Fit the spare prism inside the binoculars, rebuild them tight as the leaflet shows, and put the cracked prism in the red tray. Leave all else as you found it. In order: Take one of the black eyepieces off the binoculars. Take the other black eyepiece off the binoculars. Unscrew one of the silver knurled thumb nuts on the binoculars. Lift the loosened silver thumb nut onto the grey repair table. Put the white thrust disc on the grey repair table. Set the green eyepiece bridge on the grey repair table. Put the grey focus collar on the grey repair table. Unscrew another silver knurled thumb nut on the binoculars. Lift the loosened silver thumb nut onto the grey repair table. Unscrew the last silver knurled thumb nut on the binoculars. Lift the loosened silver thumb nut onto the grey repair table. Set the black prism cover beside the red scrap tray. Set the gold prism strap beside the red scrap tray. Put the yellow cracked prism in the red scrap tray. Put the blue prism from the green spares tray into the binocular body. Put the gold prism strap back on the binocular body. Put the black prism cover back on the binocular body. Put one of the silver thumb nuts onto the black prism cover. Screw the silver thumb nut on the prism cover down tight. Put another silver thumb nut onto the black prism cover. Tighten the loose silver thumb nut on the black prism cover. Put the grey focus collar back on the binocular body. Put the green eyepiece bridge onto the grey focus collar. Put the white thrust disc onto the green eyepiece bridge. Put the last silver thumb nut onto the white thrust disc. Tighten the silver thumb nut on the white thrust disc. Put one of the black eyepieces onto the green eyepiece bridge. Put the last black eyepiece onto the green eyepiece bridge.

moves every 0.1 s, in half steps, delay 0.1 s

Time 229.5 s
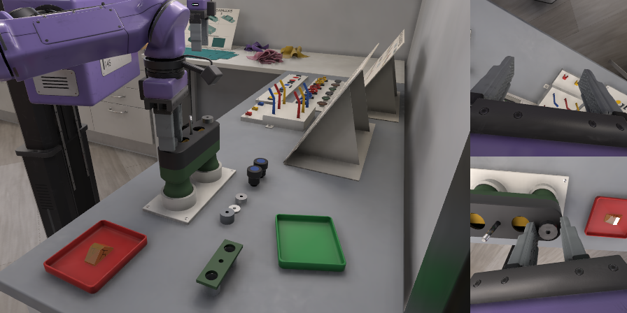C527 R469569393500600500494500400034e396526352 L474542504500600500510500599094e452481585

R500500500500342500500
R498500500500342500500
R500500500500350500500
R500500500500390500500
R500500500500434500500
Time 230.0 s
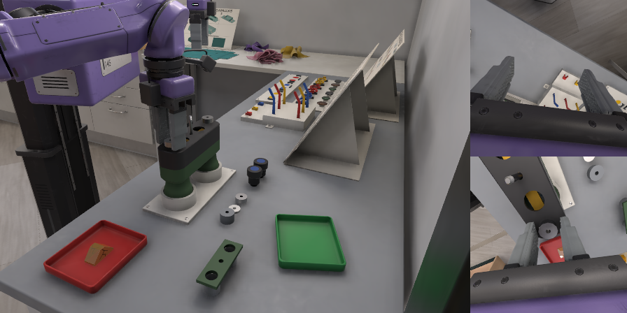C527 R469569393500600500585500448034e396526352 L474542504500600500510500599094e452481585

hold
hold
hold
hold
hold
R500500502500500500487
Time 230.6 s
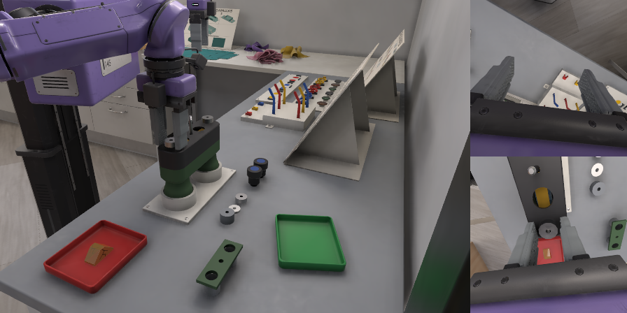C527 R469569393500600500591500459034e396526352 L474542504500600500510500599094e452481585

hold
hold
R500500500500500500496
R500500500500524500500
R500500500500568500500
R500500500500612500500
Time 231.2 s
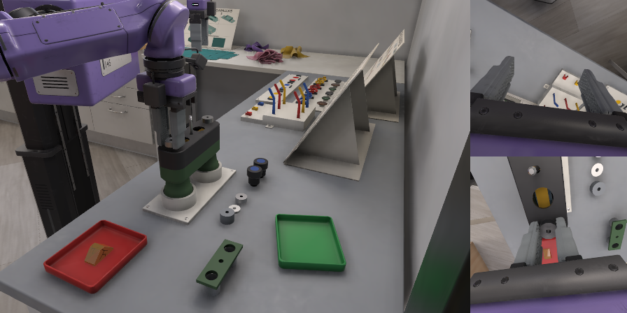C527 R469569393500600500591500458024e396526352 L474542504500600500510500599094e452481585

R500500500500638500500
R500500500500650500500
R500500500500654500500
R500500500500656500500
R500500500500658500500
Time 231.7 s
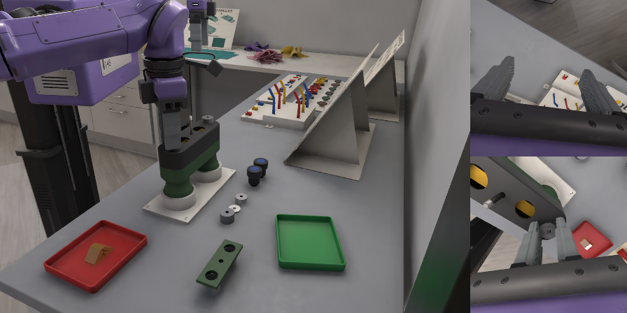C527 R469569393500600500520500402024e396526352 L474542504500600500510500599094e452481585

R500500500500658500500
R500500500500658500500
R502500498500656500500
R502500498500656500500
R500500498500656500500
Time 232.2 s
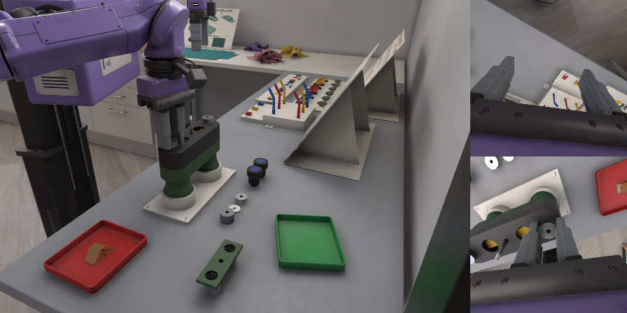C527 R469569393500600500434500425024e396526352 L474542504500600500510500599094e452481585

R500500498500658500500
R500500498500658500500
R500500498500658500500
R500500498500656500500
R500500498500656500500
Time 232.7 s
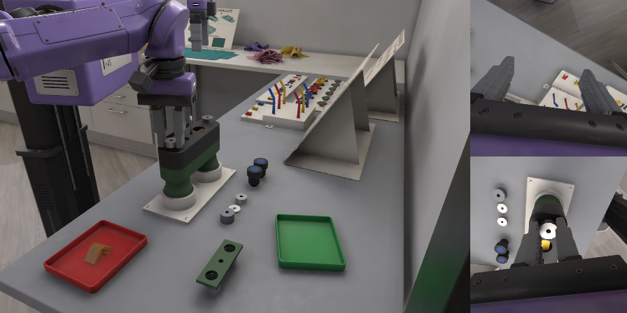C527 R469569393500600500404500528024e396526352 L474542504500600500510500599094e452481585

R500500498500656500500
R500500498500658500500
R498500498500658500500
R498500498500658500500
R498500498500656500500
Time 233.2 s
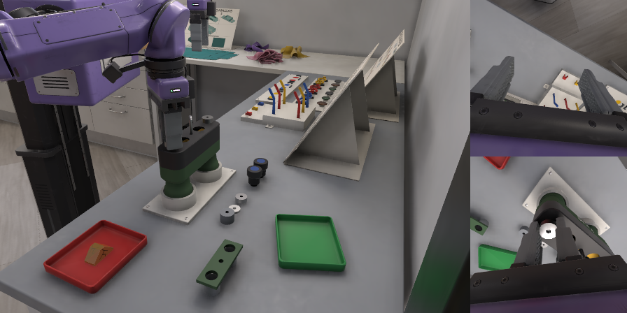C527 R469569393500600500475500597024e396526352 L474542504500600500510500599094e452481585

R498500498500656500500
R498500498500656500500
R498500500500658500500
R498500500500658500500
R498500500500658500500
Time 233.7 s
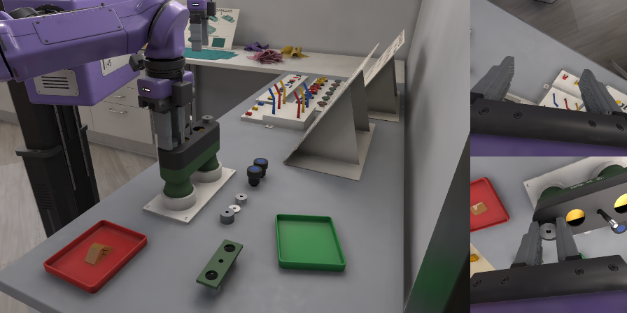C527 R469569393500600500562500579024e396526352 L474542504500600500510500599094e452481585

R498500500500632500500
R498500500500588500500
R500500500500546500510
hold
R500500500
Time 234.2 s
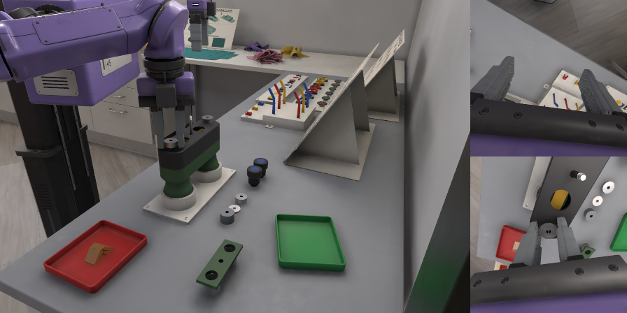C527 R469569393500600500599500513034e396526352 L474542504500600500510500599094e452481585

hold
R500500500500476500500
R500500500500432500500
R500500500500388500500
R500500500500360500500
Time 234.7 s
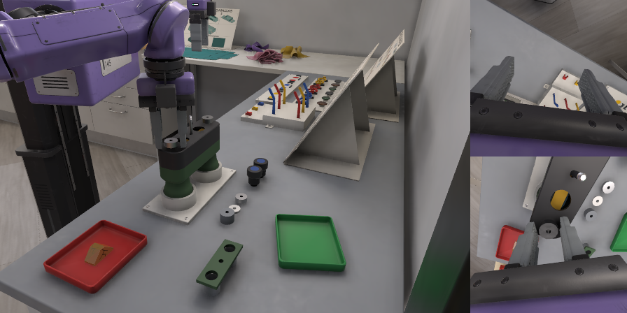C527 R469569393500600500598500520034e396526352 L474542504500600500510500599094e452481585

R500500502500348500500
R500500502500346500500
R500500502500344500500
R500500500500344500500
R500500500500344500500
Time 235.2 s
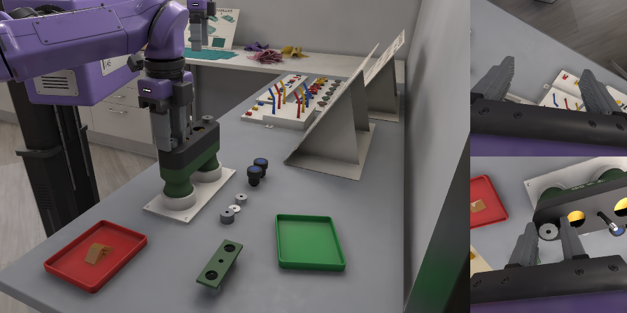C527 R469569393500600500541500591034e396526352 L474542504500600500510500599094e452481585

R500500500500344500500
R500500500498342500500
R500500500498342500500
R500500500498342500500
R498500500500344500500
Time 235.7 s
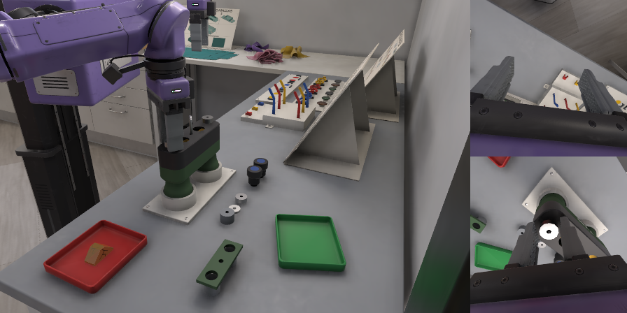C527 R469569393500600500443500582034e396526352 L474542504500600500510500599094e452481585

R498498500500344500500
R500498500500344500500
R500500500500342500500
R500500500500342500500
R500500500500344500500
